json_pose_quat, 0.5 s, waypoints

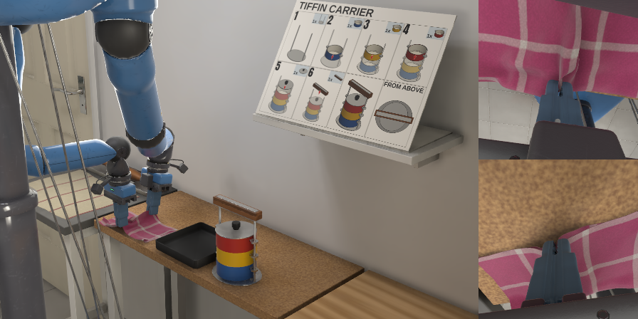R 429 141 38, -20 1 -98, -6 -100 0, 3. L 316 145 36, 1 0 -100, -5 -100 0, 3. Base. Camera -792 -1335 876, 69 64 -34, 68 -74 0
{"right": {"position": [0.429, 0.141, 0.038], "rotation": [0.002, -0.994, 0.028, 0.102], "gripper": 0.003}, "left": {"position": [0.316, 0.145, 0.036], "rotation": [0.001, -1.000, 0.027, -0.003], "gripper": 0.003}, "base": [0.000, 0.000, 0.000]}

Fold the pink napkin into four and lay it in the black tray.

{"right": {"position": [0.448, 0.091, 0.128], "rotation": [0.011, -0.998, 0.027, 0.054], "gripper": 0.004}, "left": {"position": [0.335, 0.095, 0.126], "rotation": [0.002, -0.999, 0.032, 0.000], "gripper": 0.000}}
